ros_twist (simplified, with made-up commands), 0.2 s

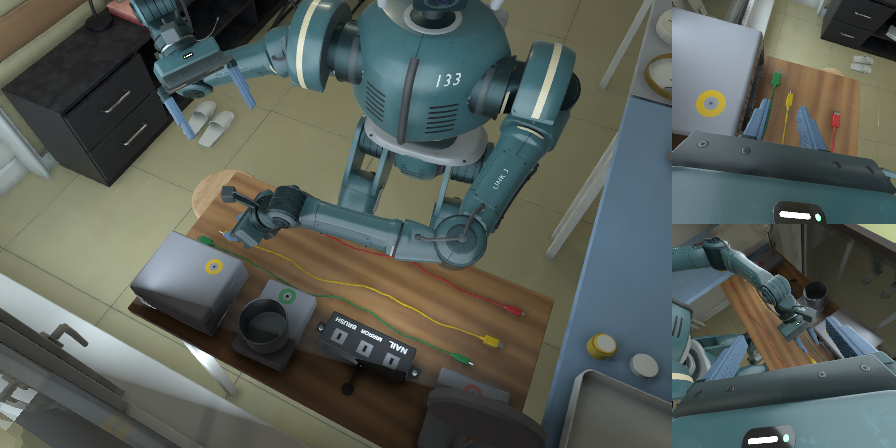R 308 -289 348, 38 66 -64, 87 -50 0, 110. L 374 -279 94, -3 -68 -73, -100 5 -1, 38. Base. Camera 797 154 936, -50 -24 -83, -38 92 -3

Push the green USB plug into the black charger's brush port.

right_twist: {linear: {x: 0.000, y: 0.000, z: 0.000}, angular: {x: 0.00, y: 0.00, z: 0.00}}
right_gripper: {position: 0.110}
left_twist: {linear: {x: -0.023, y: -0.160, z: 0.051}, angular: {x: -0.60, y: -0.06, z: 0.71}}
left_gripper: {position: 0.044}
cmd_vel: {linear: {x: 0.000, y: 0.000}, angular: {z: 0.00}}
